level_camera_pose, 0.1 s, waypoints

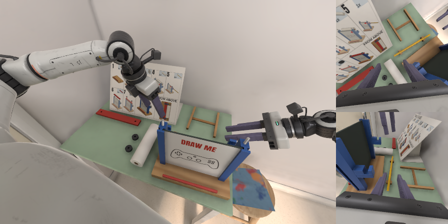R 243 416 301, -77 57 29, 38 5 92, 38. L -56 355 381, 23 96 18, 70 -3 -72, 82. Base. Camera 544, 0 70 71, 100 0 0
R561604325423557529538505592038 L486589345523596518570497428082 B500500500

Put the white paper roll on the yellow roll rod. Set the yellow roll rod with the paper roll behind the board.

R559611324424558529538504592038 L481598339517597519581498441082
